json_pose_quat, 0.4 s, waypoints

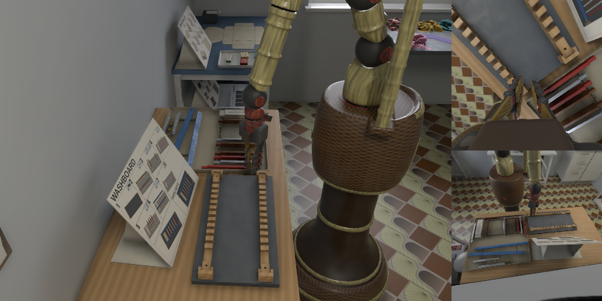R 387 312 97, 0 2 -100, 92 -39 -1, 18. Base. Camera 155 1376 950, 24 -77 -59, -96 -29 -1
{"arm": {"position": [0.387, 0.312, 0.097], "rotation": [0.007, -0.833, -0.553, -0.004], "gripper": 0.018}, "base": [0.000, 0.000, 0.000]}

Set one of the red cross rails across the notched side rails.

{"arm": {"position": [0.427, 0.251, 0.097], "rotation": [-0.001, -0.953, -0.301, -0.002]}, "base": [0.001, 0.000, 0.000]}
